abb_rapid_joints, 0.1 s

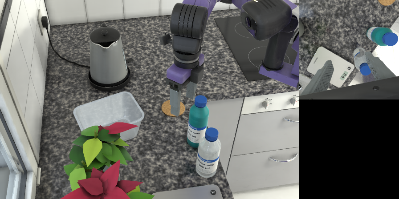R joints 13 102 -75 118 -72 97 -73, 616 283 297, 0 0 -100, 0 -100 0, 70. Torso joints 497. Camera 262 909 997, 43 -58 -69, -81 -59 -1
MoveAbsJ [13.2,102.0,-75.2,117.8,-72.4,96.9,-72.9], vmax, fine, tool0;
g_MoveTo 70.0;
Set_torso [497.5];

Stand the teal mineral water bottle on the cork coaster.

MoveAbsJ [21.1,100.2,-74.2,123.2,-72.7,97.3,-75.4], vmax, fine, tool0;
